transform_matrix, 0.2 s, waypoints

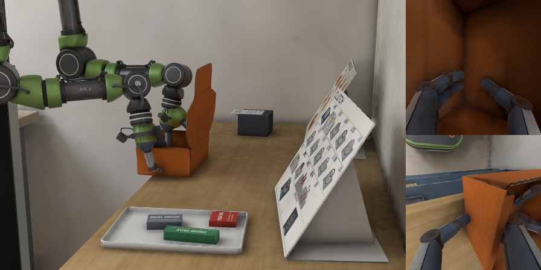R 446 -30 911, 20 46 -87, -6 89 46, 10, tips 0 -13 142, 12 14 146, -12 15 145. L 485 126 910, 47 -27 -84, -86 6 -50, 31, tips 0 23 144, 12 -25 147, -12 -26 147. Base. Camera 904 -1537 1367, -21 95 -23, 98 22 -1
right matrix: -0.978 -0.063 0.201 0.446 0.038 0.888 0.459 -0.030 -0.207 0.456 -0.865 0.911; gripper: 0.010; thumb: 0.000 -0.013 0.142; index: 0.012 0.014 0.146; middle: -0.012 0.015 0.145
left matrix: -0.184 -0.865 0.467 0.485 -0.962 0.060 -0.268 0.126 0.204 -0.499 -0.843 0.910; gripper: 0.031; thumb: 0.000 0.023 0.144; index: 0.012 -0.025 0.147; middle: -0.012 -0.026 0.147
base: 0.000 0.000 0.000

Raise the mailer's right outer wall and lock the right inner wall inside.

right matrix: -0.978 -0.062 0.201 0.446 0.053 0.851 0.522 -0.031 -0.203 0.521 -0.829 0.916; gripper: 0.000; thumb: 0.000 0.003 0.135; index: 0.012 -0.001 0.140; middle: -0.012 0.001 0.139
left matrix: -0.185 -0.862 0.471 0.486 -0.962 0.061 -0.266 0.127 0.201 -0.503 -0.841 0.901; gripper: 0.049; thumb: 0.000 0.040 0.148
